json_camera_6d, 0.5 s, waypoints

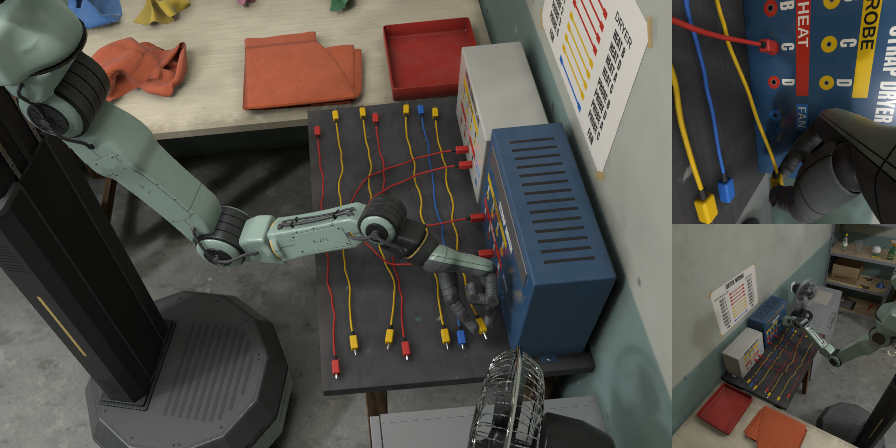R 261 176 1284, 28 96 7, 95 -29 11, 0, tips 19 43 148, 22 71 150, 9 53 77, -14 50 69. Base. Camera 1222, -7 -59 -80
{"arm": {"position": [0.261, 0.176, 1.284], "rotation": [-0.128, -0.033, 0.991, 0.952, -0.286, 0.113], "gripper": 0.000, "thumb": [0.019, 0.043, 0.148], "index": [0.022, 0.071, 0.150], "middle": [0.009, 0.053, 0.077], "ring": [-0.014, 0.050, 0.069]}, "base": [0.000, 0.000, 0.000]}

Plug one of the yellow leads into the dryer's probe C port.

{"arm": {"position": [0.244, 0.104, 1.243], "rotation": [-0.330, 0.058, 0.942, 0.793, -0.525, 0.310], "gripper": 0.000, "thumb": [0.022, 0.060, 0.143], "index": [0.024, 0.054, 0.144], "middle": [0.009, 0.054, 0.075], "ring": [-0.014, 0.051, 0.068]}, "base": [0.000, 0.000, 0.000]}
